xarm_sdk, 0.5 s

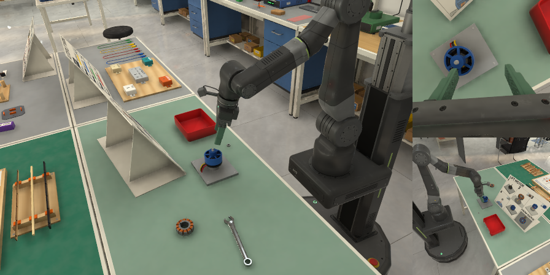R 483 -111 118, 25 -11 -96, -40 -92 0, 76. Camera 834 759 749, -28 -78 -56, -92 38 -7
arm.set_servo_cartesian([482.7, -111.2, 118.1, 179.7, -15.7, -23.6])
arm.set_gripper_position(588)

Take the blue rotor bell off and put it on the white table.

arm.set_servo_cartesian([518.2, -77.6, 78.6, 180.1, -24.1, -15.9])
